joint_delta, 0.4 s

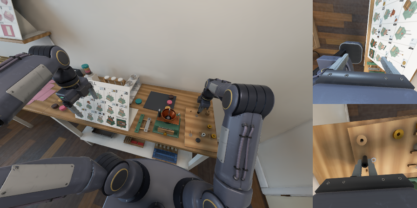R joints -24 50 -32 76 5 59 89, 569 -176 55, 0 0 -100, -100 0 0, 18. L joints -13 -16 -26 98 -26 92 76, 271 408 281, -1 -1 -100, 100 0 -1, 100. Torso joints 497. Base. Camera 47 20 657, 63 16 -76, 24 -97 0

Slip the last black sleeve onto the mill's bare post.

R494491497495497515502482
